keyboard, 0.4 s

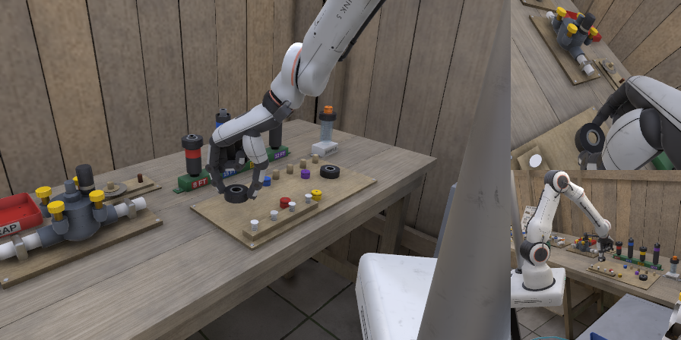R -39 362 708, 0 100 0, -95 0 32, 29, tips 22 32 176, 22 101 178, 9 62 95, -14 58 86, -30 58 77. Base. Camera 1218, 0 41 91, 100 -1 0

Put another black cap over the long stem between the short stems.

> a12 r68 w61 e7 x15 middle 0 2 -4 ring 0 1 -3 little -1 2 -3
